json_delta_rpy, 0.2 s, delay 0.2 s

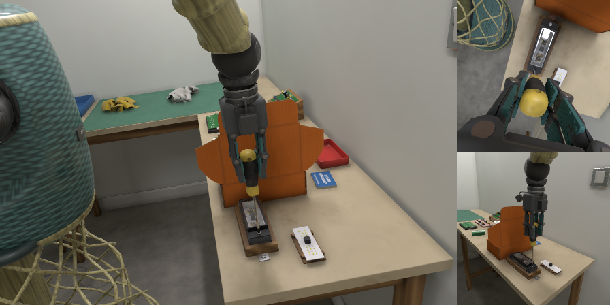R 555 -172 210, 1 1 -100, 100 1 1, 31. Camera 456 -809 549, 9 90 -42, 98 -15 -12

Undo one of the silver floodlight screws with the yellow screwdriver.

{"arm": {"position": {"x": -1.0, "y": -1.0, "z": 0.0}, "rotation": {"roll": 0.1, "pitch": -0.4, "yaw": 14.8}, "grip": 0.19}}
